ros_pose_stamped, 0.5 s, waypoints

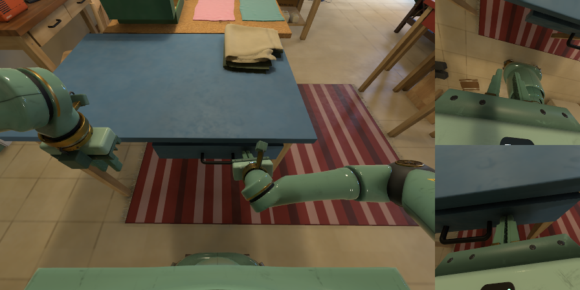R 483 -100 719, 81 1 -58, 6 -100 7, 3. L 372 258 861, 0 0 -100, 0 -100 0, 24. Base. Head 0 57. Camera 193 0 1230, 54 0 -84, 0 -100 0
right_pose: {position: {x: 0.4827, y: -0.0999, z: 0.7189}, orientation: {x: 0.889, y: 0.042, z: 0.456, w: 0.015}}
right_gripper: {position: 0.0033}
left_pose: {position: {x: 0.3720, y: 0.2578, z: 0.8609}, orientation: {x: -1.000, y: 0.001, z: 0.001, w: 0.001}}
left_gripper: {position: 0.0240}
base: {forward: 0.0000, left: 0.0000, turn_left: 0.000}
head: {pan: -0.002, tilt: 0.999}

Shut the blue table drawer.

right_pose: {position: {x: 0.5036, y: -0.0996, z: 0.7182}, orientation: {x: 0.868, y: 0.002, z: 0.496, w: -0.003}}
right_gripper: {position: 0.0067}
left_pose: {position: {x: 0.3721, y: 0.2576, z: 0.8609}, orientation: {x: -1.000, y: 0.001, z: 0.001, w: 0.001}}
base: {forward: 0.0002, left: -0.0001, turn_left: 0.000}
